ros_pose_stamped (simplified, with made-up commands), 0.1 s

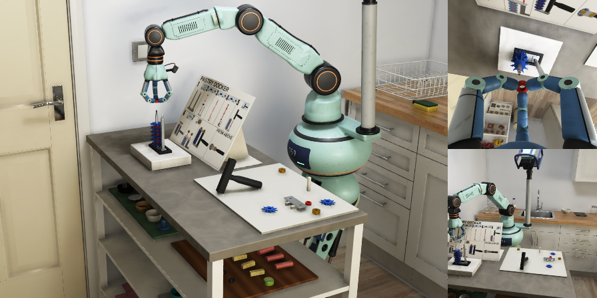R 595 -208 1079, 0 1 -100, 31 95 0, 15, tips 0 -16 131, 13 8 131, -13 8 130. Base. Camera 1498 1943 1717, -46 -82 -33, -88 48 1
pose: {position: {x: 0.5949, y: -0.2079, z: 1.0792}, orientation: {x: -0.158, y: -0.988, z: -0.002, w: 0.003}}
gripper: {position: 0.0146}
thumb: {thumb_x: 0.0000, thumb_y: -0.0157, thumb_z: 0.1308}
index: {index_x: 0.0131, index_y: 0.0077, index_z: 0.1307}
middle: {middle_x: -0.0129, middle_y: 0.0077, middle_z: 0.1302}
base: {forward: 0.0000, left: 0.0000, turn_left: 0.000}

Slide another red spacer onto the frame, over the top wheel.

pose: {position: {x: 0.5955, y: -0.2135, z: 1.0697}, orientation: {x: -0.157, y: -0.988, z: 0.000, w: 0.002}}
gripper: {position: 0.0000}
thumb: {thumb_x: 0.0000, thumb_y: -0.0116, thumb_z: 0.1284}
index: {index_x: 0.0080, index_y: 0.0046, index_z: 0.1270}
middle: {middle_x: -0.0080, middle_y: 0.0047, middle_z: 0.1270}
